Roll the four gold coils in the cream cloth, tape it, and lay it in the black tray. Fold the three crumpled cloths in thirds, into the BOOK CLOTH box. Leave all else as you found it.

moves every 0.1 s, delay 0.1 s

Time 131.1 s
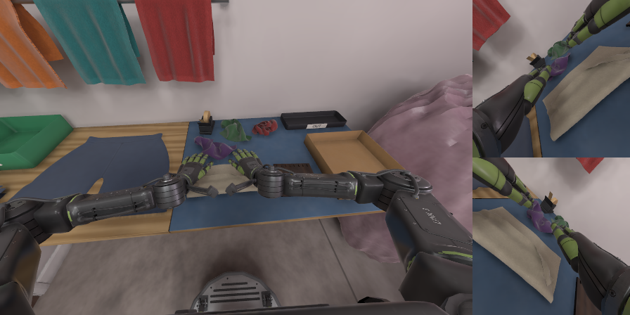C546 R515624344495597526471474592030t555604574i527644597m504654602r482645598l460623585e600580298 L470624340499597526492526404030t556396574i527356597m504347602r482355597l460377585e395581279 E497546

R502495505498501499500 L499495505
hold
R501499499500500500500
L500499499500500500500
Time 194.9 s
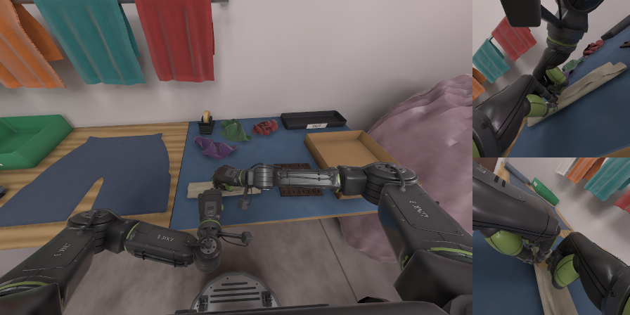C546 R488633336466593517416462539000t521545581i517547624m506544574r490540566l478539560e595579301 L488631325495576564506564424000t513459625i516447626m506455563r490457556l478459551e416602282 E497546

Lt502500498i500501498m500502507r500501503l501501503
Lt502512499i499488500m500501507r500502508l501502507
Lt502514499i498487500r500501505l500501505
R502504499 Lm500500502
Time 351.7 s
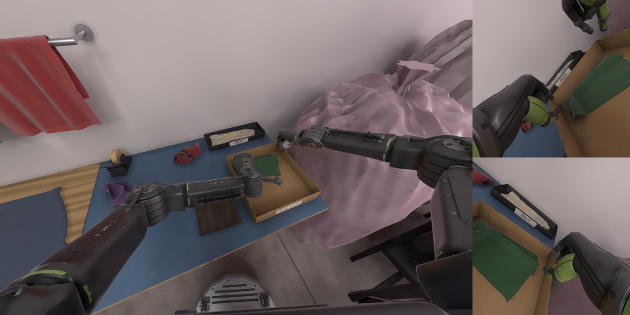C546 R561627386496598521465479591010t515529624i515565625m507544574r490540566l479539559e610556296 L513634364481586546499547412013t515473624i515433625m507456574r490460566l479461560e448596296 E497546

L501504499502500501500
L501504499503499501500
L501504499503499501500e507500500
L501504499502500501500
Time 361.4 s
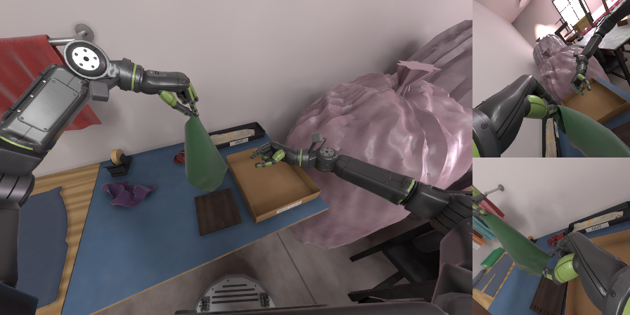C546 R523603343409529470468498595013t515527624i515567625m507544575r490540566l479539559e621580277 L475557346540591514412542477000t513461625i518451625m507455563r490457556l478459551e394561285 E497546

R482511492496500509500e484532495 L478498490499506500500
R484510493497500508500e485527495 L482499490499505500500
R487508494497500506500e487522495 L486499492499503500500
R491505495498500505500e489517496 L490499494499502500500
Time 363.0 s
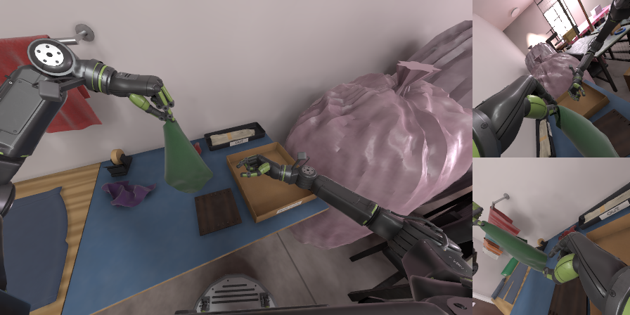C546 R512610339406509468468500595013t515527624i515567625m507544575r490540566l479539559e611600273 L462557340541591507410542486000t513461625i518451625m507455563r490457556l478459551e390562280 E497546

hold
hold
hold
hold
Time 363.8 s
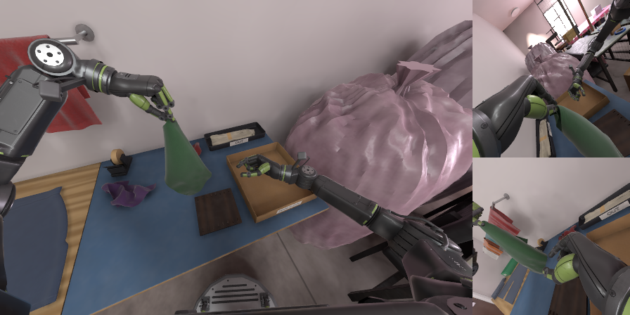C546 R512610339406509468468500595013t515527624i515567625m507544575r490540566l479539559e611600273 L462557340541591507410542486000t513461625i518451625m507455563r490457556l478459551e390562280 E497546

hold
hold
hold
hold
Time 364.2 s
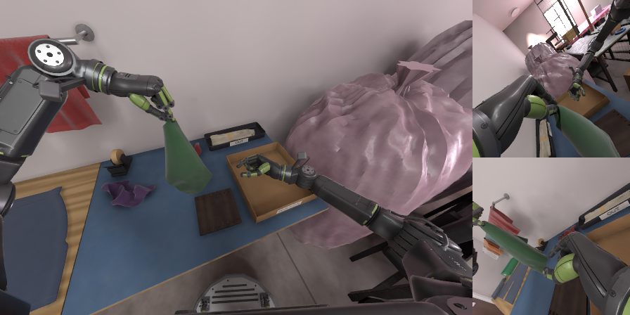C546 R512610339406509468468500595013t515527624i515567625m507544575r490540566l479539559e611600273 L462557340541591507410542486000t513461625i518451625m507455563r490457556l478459551e390562280 E497546

hold
hold
hold
hold
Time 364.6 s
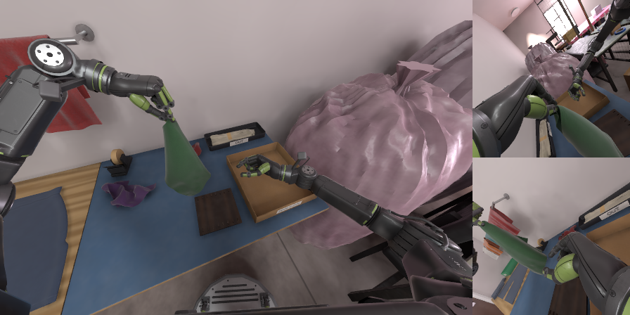C546 R512610339406509468468500595013t515527624i515567625m507544575r490540566l479539559e611600273 L462557340541591507410542486000t513461625i518451625m507455563r490457556l478459551e390562280 E497546

hold
hold
hold
hold
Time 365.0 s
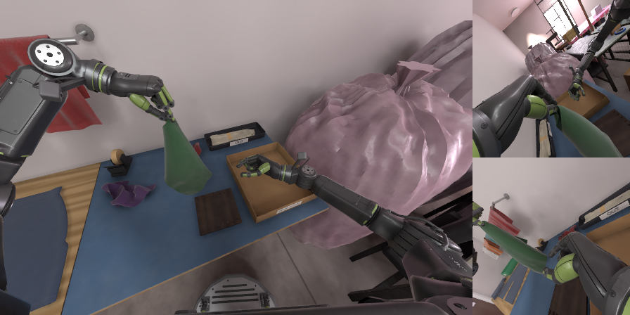C546 R512610339406509468468500595013t515527624i515567625m507544575r490540566l479539559e611600273 L462557340541591507410542486000t513461625i518451625m507455563r490457556l478459551e390562280 E497546

hold
hold
hold
hold
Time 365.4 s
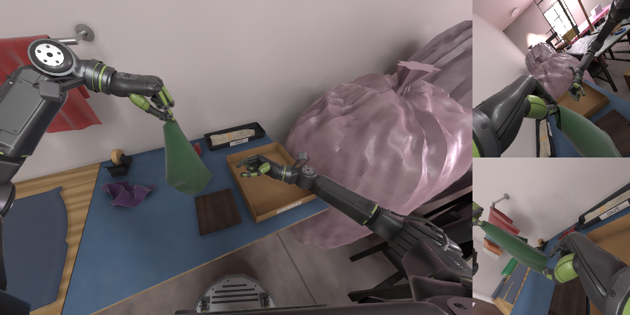C546 R512610339406509468468500595013t515527624i515567625m507544575r490540566l479539559e611600273 L462557340541591507410542486000t513461625i518451625m507455563r490457556l478459551e390562280 E497546

hold
hold
hold
hold
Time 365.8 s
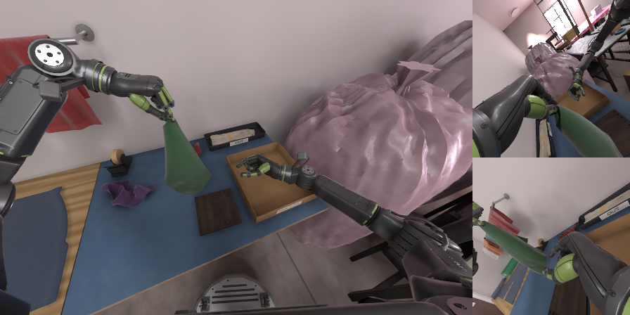C546 R512610339406509468468500595013t515527624i515567625m507544575r490540566l479539559e611600273 L462557340541591507410542486000t513461625i518451625m507455563r490457556l478459551e390562280 E497546

hold
hold
hold
hold
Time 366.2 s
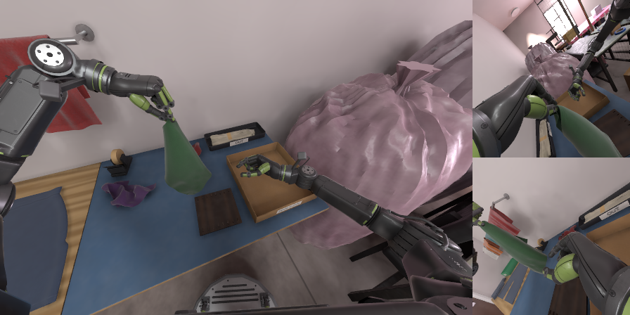C546 R512610339406509468468500595013t515527624i515567625m507544575r490540566l479539559e611600273 L462557340541591507410542486000t513461625i518451625m507455563r490457556l478459551e390562280 E497546

hold
hold
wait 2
R499498499t500497500i500503500 L501499498500501500500
R498495500500500499500 L502499498500502500500
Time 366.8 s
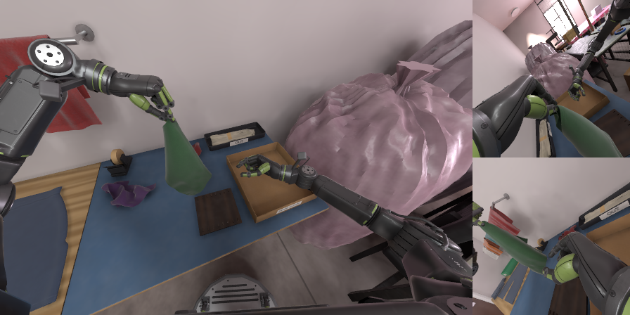C546 R512610339406509468468500595013t515527624i515567625m507544575r490540566l479539559e611600273 L462557340541591507410542486000t513461625i518451625m507455563r490457556l478459551e390562280 E497546

R495492502501501496500e500494507 L502498497500504500500
R492489504502501494500 L503498497500507500500
R489485505503501493500 L504499496500508500500
R488484506503501492500 L505499495500509500500
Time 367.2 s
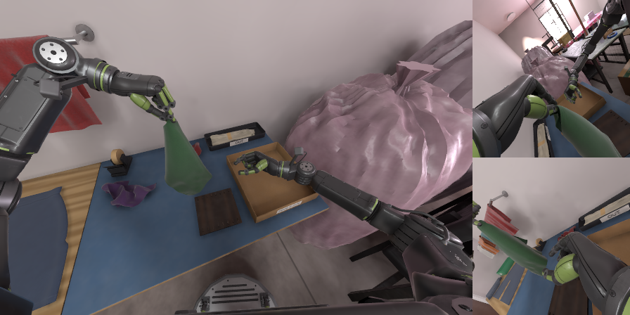C546 R509607340406515469468501595018t515524624i515570626m507544575r490540566l479539559e612597275 L463557339542591503410542493000t512461625i518452625m507455563r490457556l478459551e391562282 E497546

R488484505503501491500 L505499495500510500500
R489484505503500491500 L505499495500510500500
R488483505503500492500 L505499495500509500500
R488484505503501492500 L505499495500509500500
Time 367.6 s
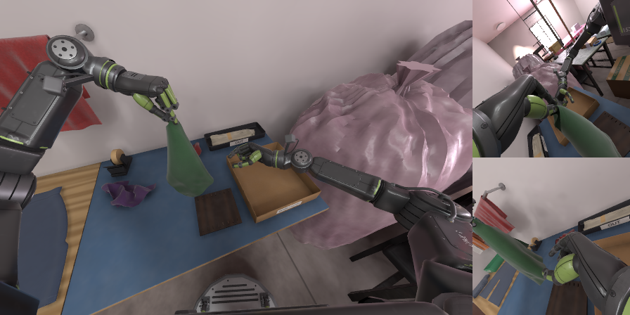C546 R504601343409528470469500595018t515524624i515570626m507544575r490540566l479539559e613585284 L465557337542591497409542505000t512461625i518452625m507455563r490457556l478459551e395562285 E497546

R487484505503501491500 L505499495500509500500
R488484505503501491500 L505499495500509500500
R488484505503501492500 L505499495500510500500
R488484505503501492500 L504499495500510500500
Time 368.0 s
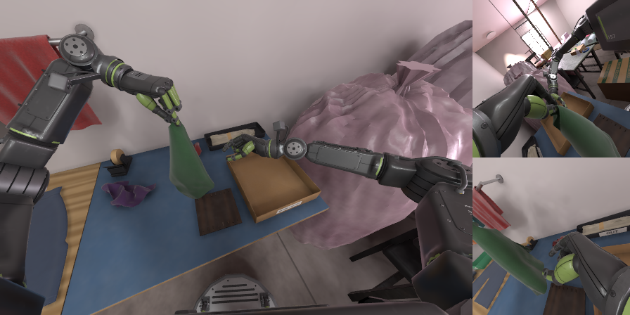C546 R499595346412540473471500596018t515524624i515570626m507544575r490540566l479539559e611568293 L467557335541591491411542518000t512461625i518452625m507455563r490457556l478459551e399562289 E497546

R487484505502501491500 L505499495500509500500
R488484505502501491500e477441514 L505499495500509500500
R490485504503501492500e474447510 L504499495500508500500
R491488504503501493500e476458506 L503499496500507500500
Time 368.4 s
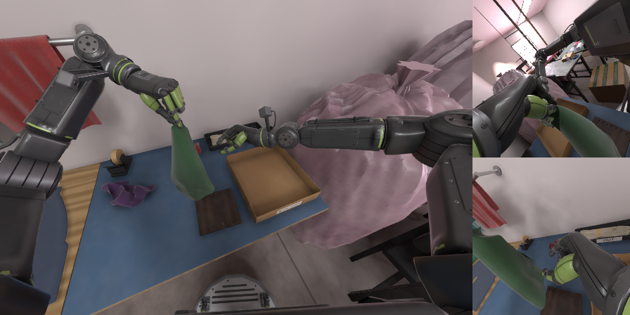C546 R494590349418551476472501596018t515524624i515570626m507544575r490540566l479539559e603545300 L469557333540591486414542530000t512460625i518452625m507455563r490457556l478459551e403561292 E497546

R494491502502501495500e483473503 L503499497500505500500
R497494501501500497500e490487501 L503498498500503500500
R499497499e495495501
Re498500501
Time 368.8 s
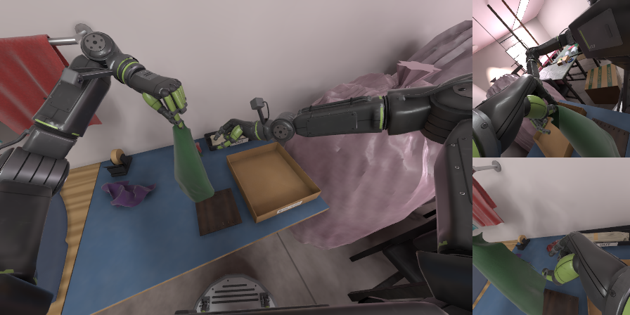C546 R492587350421557478473500596018t515524624i515570626m507544575r490540566l479539559e596531302 L470557332539591483417542535000t512460625i518452625m507455563r490457556l478459551e406561294 E497546

hold
L500499498
L500499498
hold
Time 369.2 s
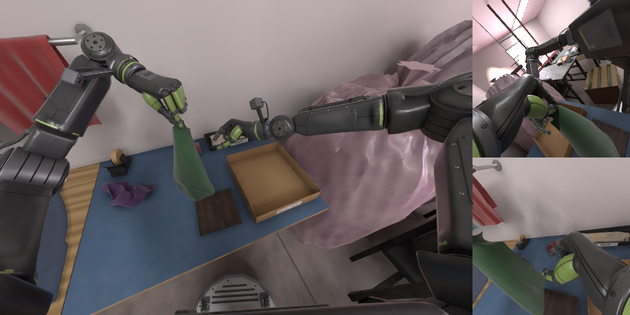C546 R491587350421557478473500596018t515524624i515570626m507544575r490540566l479539559e595530302 L470557332539591483417542535000t512460625i518452625m507455563r490457556l478459551e406561294 E497546

hold
hold
hold
hold
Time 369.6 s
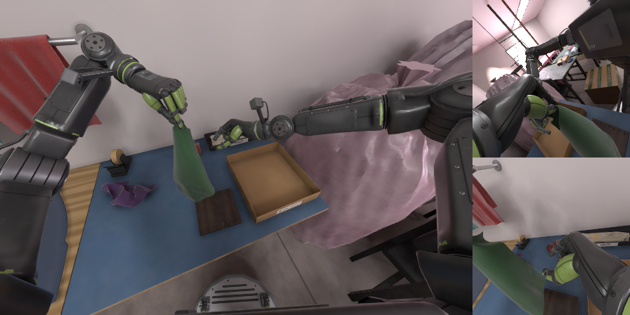C546 R492587350421557478473500596018t515524624i515570626m507544575r490540566l479539559e595530302 L470557332539591483417542535000t512460625i518452625m507455563r490457556l478459551e406561294 E497546

hold
hold
hold
hold
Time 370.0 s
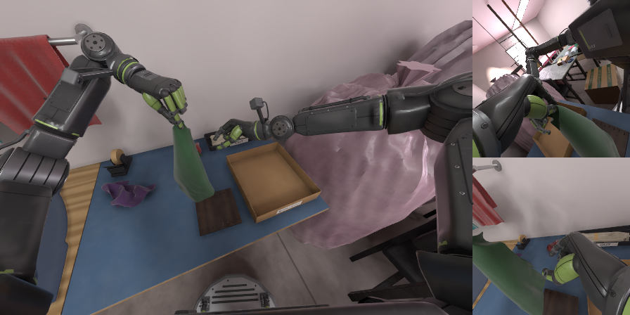C546 R492587350421557478473500596018t515524624i515570626m507544575r490540566l479539559e595530302 L470557332539591483417542535000t512460625i518452625m507455563r490457556l478459551e406561294 E497546

hold
hold
hold
hold
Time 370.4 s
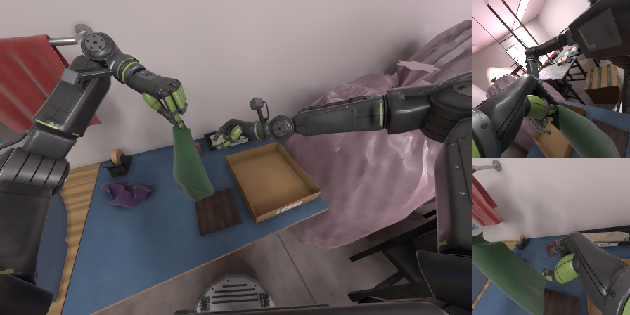C546 R492587350421557478473500596018t515524624i515570626m507544575r490540566l479539559e595530302 L470557332539591483417542535000t512460625i518452625m507455563r490457556l478459551e406561294 E497546

hold
R498499498500502500500t500502500i500499500
R497500496500504500500t501507499i501494499m500500499r500500499
R494501494500507500500t500503500i500497500r500501500
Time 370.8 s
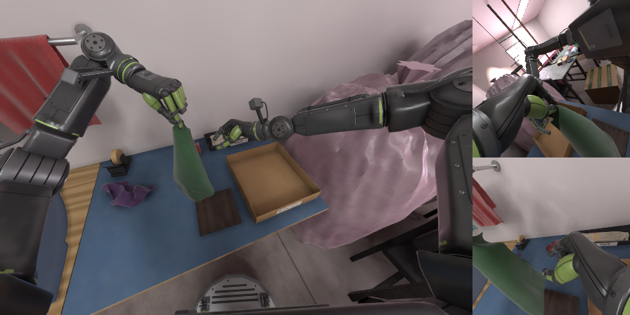C546 R491587350420557479474500597016t515525624i515569625m507544575r490540566l479539559e594528302 L470557332539591483416542535000t512460625i518452625m507455563r490457556l478459551e406561294 E497546

R492502494500509500500t500507499i500493499r500500499
R491502494500510499500t499499500i499501500r500500501
R491504494500510499500m500500501e464478498
R491504495501509500500t500497501e475490500
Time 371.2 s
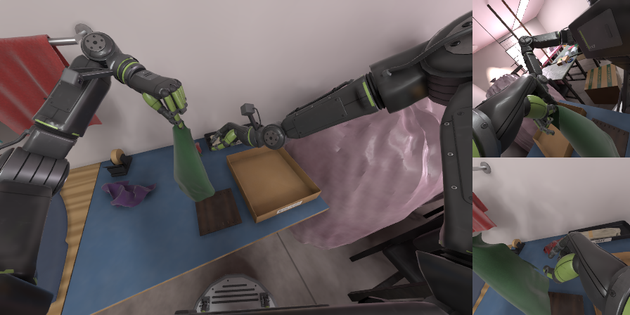C546 R488588349419557490487500599010t515529624i515565625m507544574r490540566l479539559e579513300 L470557332539591483417542535000t512460625i518452625m507455563r490457556l478459551e406561294 E497546

R491505495500507500500i500501500e481498502
R491507494500505500500e481500503
R489507493500504500500e480500503
R488507494
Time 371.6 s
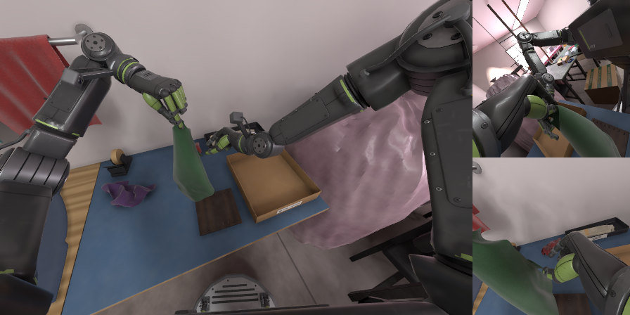C546 R483591347418557498497500600013t515527625i515566625m507544575r490540567l479539559e569510301 L470557332539591483417542535000t512460625i518452625m507455563r490457556l478459551e406561294 E497546

R487507496
R488508498
R489508499e484507504
R492506499e486505503
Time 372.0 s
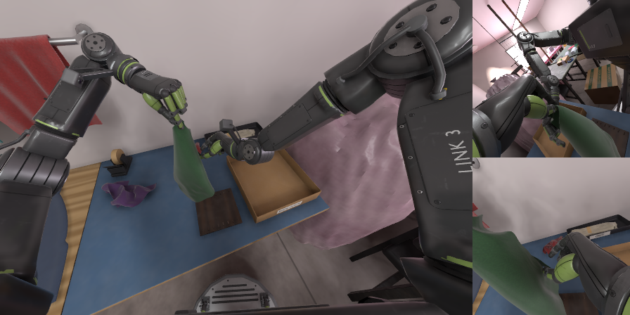C546 R478595346418557499499500600013t515527625i515566625m507544575r490540567l479539559e562512302 L470557332539591483417542535000t512460625i518452625m507455563r490457556l478459551e406561294 E497546

R495503499e492504502
R498501499e497503502
Re499503501
hold
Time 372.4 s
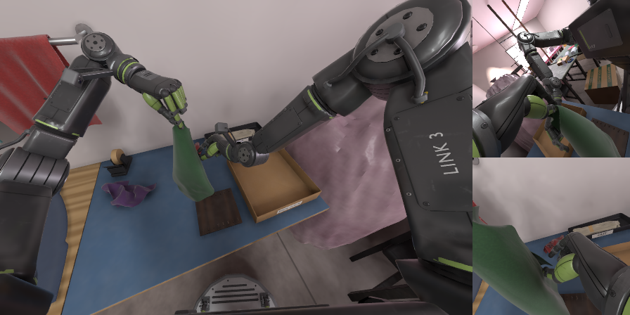C546 R475596346418557499499500600013t515527625i515566625m507544575r490540567l479539559e558513303 L470557332539591483417542535000t512460625i518452625m507455563r490457556l478459551e406561294 E497546

hold
hold
hold
hold
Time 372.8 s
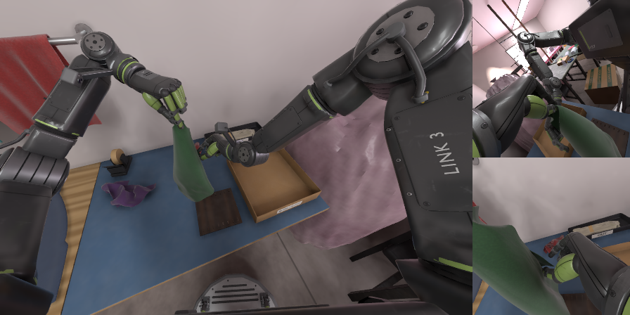C546 R475596346418557499499500600013t515527625i515566625m507544575r490540567l479539559e558513303 L470556332539591483417542535000t512460625i518452625m507455563r490457556l478459551e406561294 E497546

hold
hold
hold
hold
Rt500503500
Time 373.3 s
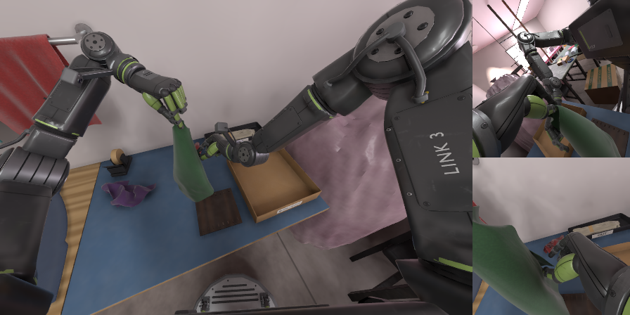C546 R475596346418557499499500600013t515527625i515566625m507544575r490540567l479539559e558513303 L470556332539591483417542535000t512460625i518452625m507455563r490457556l478459551e406561294 E497546

Rt500506500i500497501
Rt500506500
Rt500506500i500495500
Rt500505500i501493500
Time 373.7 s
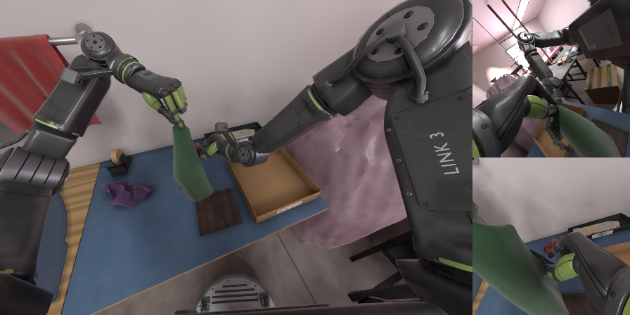C546 R475596346418557499499500600007t515532625i515565626m507544575r490540567l479539559e558513303 L470556332539591483417542535000t512460625i518452625m507455563r490457556l478459551e406561294 E497546

Rt500505500i501493500
Rt500505500i501494500
Rt500505500i501493500
Rt500506500i501494500
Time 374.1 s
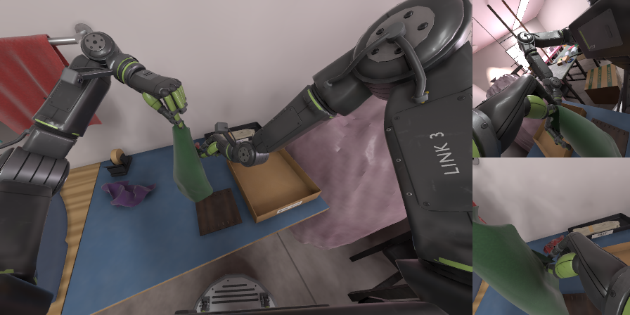C546 R475596346418557499499500600000t515538625i516557626m507544575r490540567l479539559e558513303 L470556332539591483417542535000t512460625i518452625m507455563r490457556l478459551e406561294 E497546

Rt500507500i501493499
Rt500507499i501492498
Rt501508497i501491497m500500499r500500499
Rt501517494i502482493m500500497r500500497l500500498
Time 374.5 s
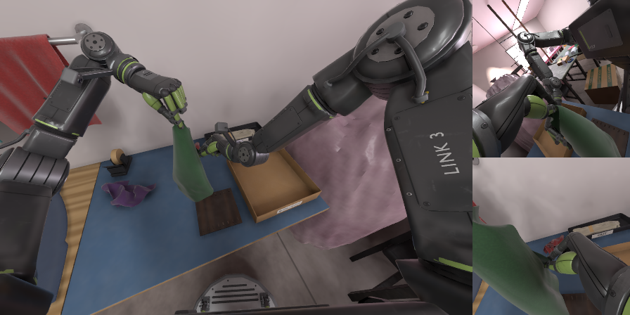C546 R475596346418557499499500600000t515540626i517555626m507544575r490540567l479539559e558513303 L470556332539591483417542535000t512460625i518452625m507455563r490457556l478459551e406561294 E497546

Rt502525491i504476490
Rt503528490i505476490m500500497r500500497l500500497
Rm500500497r500500497
Rm500500497r500500497l501501498
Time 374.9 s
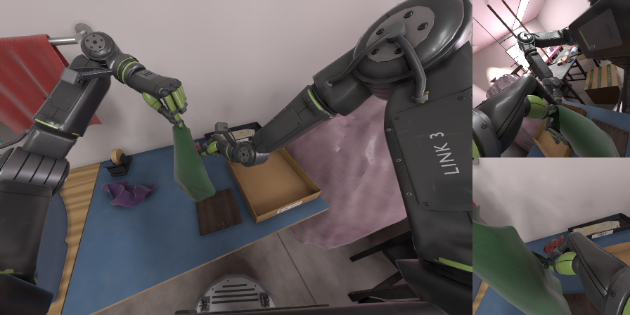C546 R475596346418557499499500600000t515540626i516552626m507544572r490540564l479539557e558513303 L470556332539591483417542535000t512460625i518452625m507455563r490457556l478459551e406561294 E497546

Ri505475489m500500497r500500497l501501498
Rm500500497r500500497l500501498
Rm500500497l500500498
Rm500500497r500501497l500500498
Rm500500497l500501498
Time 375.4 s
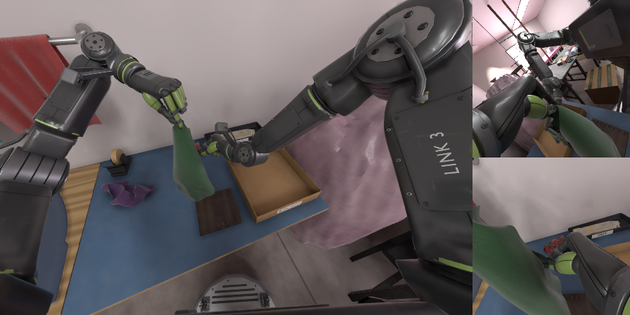C546 R475596346418557499499500600000t515540626i516553626m507544566r491540559l479540554e558513303 L470556332539591483417542535000t512460625i518452625m507455563r490457556l478459551e406561294 E497546

Rl500501498
Rm500501498r499501499
hold
Rr499501499
R501498499r500502499
R502497500500499499500 L501499498501501500500
R504496501501498498500 L499500498
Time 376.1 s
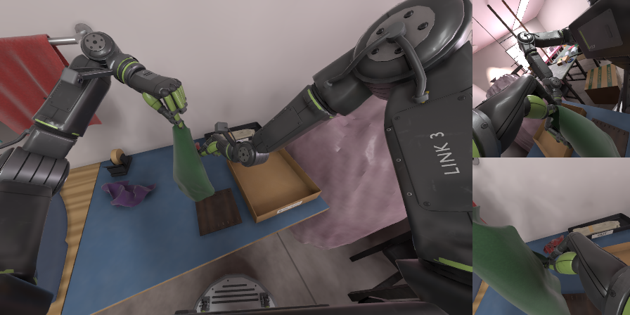C546 R475596346418558499498500600000t515540626i516553626m507545563r490542556l478541551e558513303 L470556332539591483417542535000t512460625i518452625m507455563r490457556l478459551e406561294 E497546

R507495503501498496500 L498501498
R509494504501497494500 L497502498500501501500
R510492505502495493500e512496498 L496502497
R512491507502494492500 L495503497501501502500
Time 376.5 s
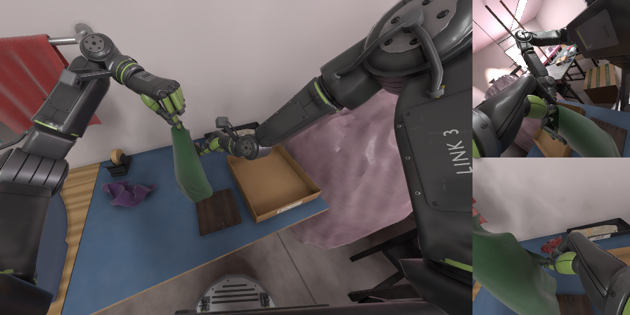C546 R478595348423563496494499600000t515540626i516553626m507545563r490543556l478541551e559510301 L468558332538591483417542537000t512460625i518452625m507455563r490457556l478459551e406561294 E497546

R514490509502493491500 L494504497501502502500
R515489509503491489500 L493506497501502502500
R516487509504490488500 L492506497501501502500
R515485509504489488500 L491506497501501502500
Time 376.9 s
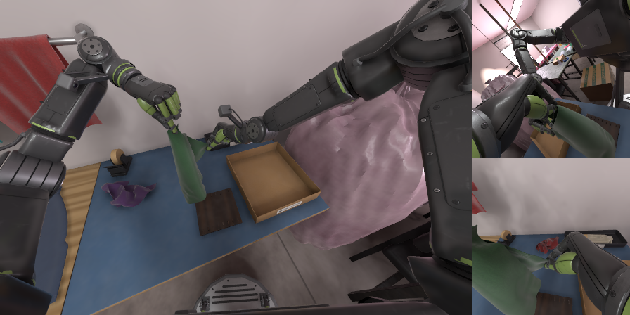C546 R484591352434574490482497598000t515540626i516553626m507545563r490543556l478541551e565508300 L465560331535592484417539539000t512460625i518452625m507455563r490457556l478459551e404562293 E497546

R513485508505489488500 L491506497501501502500
R511486507505489489500 L493507498501501502500
R508486505505489489500e515507503 L493507498501501501500
R506486504506488489500e515510504 L493507499501501501500
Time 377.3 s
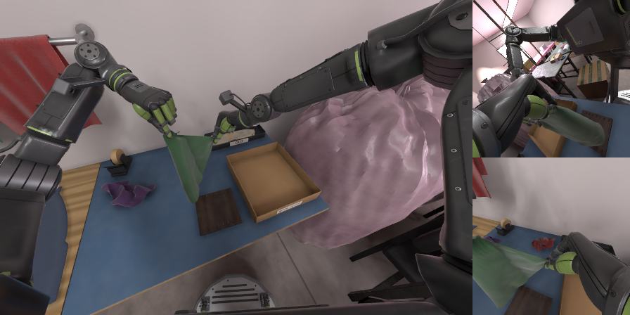C546 R490586355450585485465495594000t515540626i516553626m507545563r490543556l478541551e571506298 L461564331533593484416536541000t512460625i518452625m507455563r490457556l478459551e403563292 E497546

R504485503507488489500e512511505 L494507499
R503485501506488489500e511512505 L496507499
R503484501507488490500 L496507499501500501500
R503484500507487490500 L497508500501500502500
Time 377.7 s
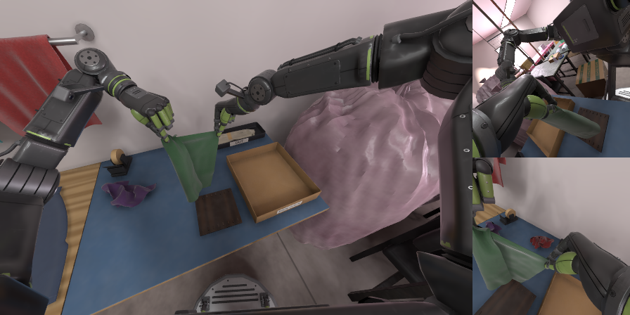C546 R492580357468594487448494585000t515540626i516553626m507545563r490543556l478541551e576510299 L458567331532593485416536542000t511460625i518452625m507455563r490457556l478459551e401564290 E497546

R502484500507486489500 L498508500
R502484500507486490500 L499508501
R501485499508486491500 L499508501
R502486499508486492500 L500508502
